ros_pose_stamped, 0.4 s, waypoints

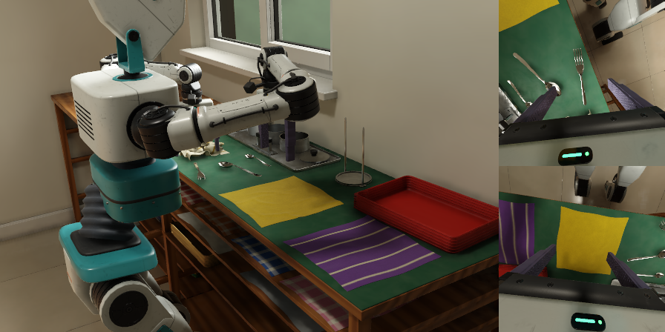R 431 -91 173, 0 0 -100, 0 100 0, 128. L 342 288 86, 0 0 -100, -97 25 0, 128. Base. Camera -341 -1401 702, 43 83 -35, 88 -48 -5
right_pose: {position: {x: 0.4308, y: -0.0915, z: 0.1726}, orientation: {x: 0.000, y: -1.000, z: 0.000, w: 0.000}}
right_gripper: {position: 0.1280}
left_pose: {position: {x: 0.3419, y: 0.2883, z: 0.0858}, orientation: {x: 0.612, y: -0.791, z: 0.001, w: 0.001}}
left_gripper: {position: 0.1280}
base: {forward: 0.0000, left: 0.0000, turn_left: 0.000}

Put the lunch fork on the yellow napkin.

right_pose: {position: {x: 0.4306, y: -0.0914, z: 0.1725}, orientation: {x: 0.000, y: -1.000, z: 0.000, w: 0.000}}
left_pose: {position: {x: 0.3431, y: 0.2880, z: 0.0730}, orientation: {x: 0.612, y: -0.791, z: 0.001, w: 0.001}}
left_gripper: {position: 0.0900}
